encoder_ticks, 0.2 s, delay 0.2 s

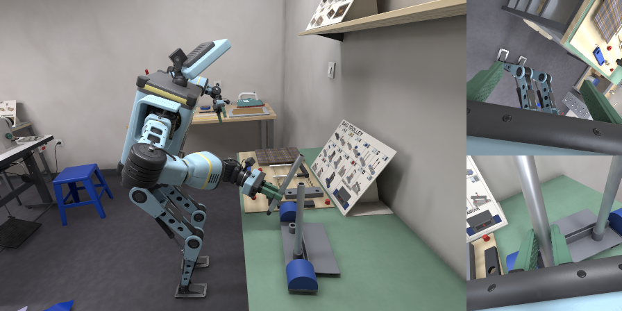R joints 93 89 -99 132 -10 -66 -76, 481 -476 937, 86 -39 -34, -40 -92 3, 19. L joints 70 122 -70 117 -37 58 -4, 275 481 958, 20 -55 -81, 29 -76 58, 110. Torso joints 420. Base. Camera 333 -1171 1403, 0 91 -40, 100 -3 -7
3111,3057,919,3548,1939,1292,1188,19,2841,3430,1247,3380,1627,2705,2001,110,420,0,0,2048

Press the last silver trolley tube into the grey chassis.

3047,3091,883,3483,1707,1281,1382,0,2840,3430,1247,3380,1627,2706,2001,110,420,0,0,2048
